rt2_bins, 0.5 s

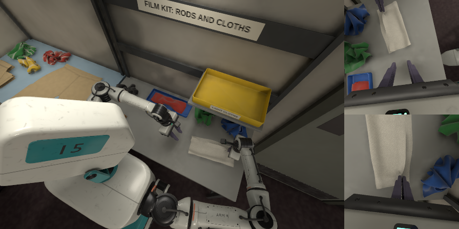R 480 -455 27, 21 0 -98, 98 -2 21, 3. L 409 -133 96, 8 -37 -93, -100 1 -9, 40. Base. Camera 77 -259 973, 44 22 -87, 43 -90 -1

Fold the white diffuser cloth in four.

0 139 128 127 128 117 128 215 128 128 128 128 128 128 175 128 128 128
